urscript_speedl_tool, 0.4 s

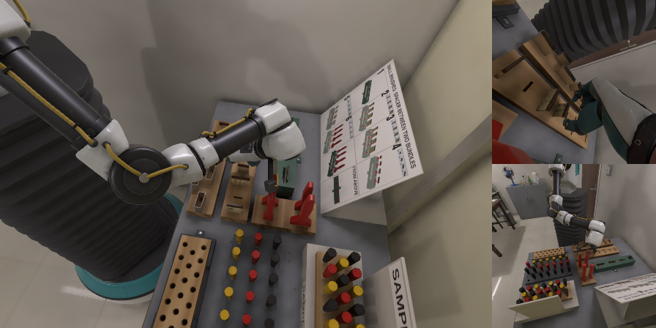R 10 648 471, 6 92 38, -99 0 16, 26, tips 15 18 125, 15 76 126, 6 43 74, -10 40 66, -21 39 60. Base. Camera 704, 2 81 58, 100 -3 0

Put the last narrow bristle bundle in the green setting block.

speedl(in_tool([0.012, 0.000, 0.021, 0.00, 0.01, -0.01]), a=5)
rq_move(185)
set_thumb([0.000, 0.000, 0.000])
set_index([0.000, 0.000, 0.000])
set_middle([0.000, 0.000, 0.000])
set_ring([0.000, 0.000, 0.000])
set_little([0.000, 0.000, 0.000])
set_base([0.000, 0.000, 0.000])
